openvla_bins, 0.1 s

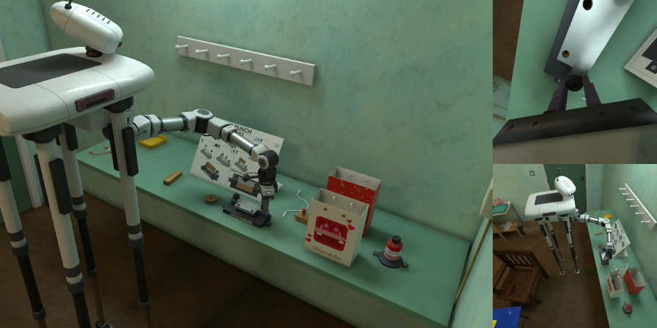R 76 178 1729, -4 87 49, -12 -50 86, 29. Base. Camera 1834, 4 -87 -50

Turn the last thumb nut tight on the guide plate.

128 128 128 126 157 145 0 128 128 128
